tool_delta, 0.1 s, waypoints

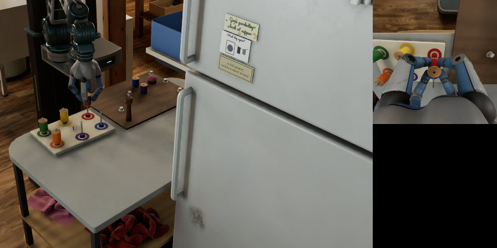R -322 883 1536, 0 100 0, 100 0 3, 26, tips 0 -23 158, 21 0 157, 0 22 158, -23 0 158. Camera 988, 4 54 84, 100 -7 0

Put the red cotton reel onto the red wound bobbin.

R500500544500500500486t500509496i489500495m499485493r514500494
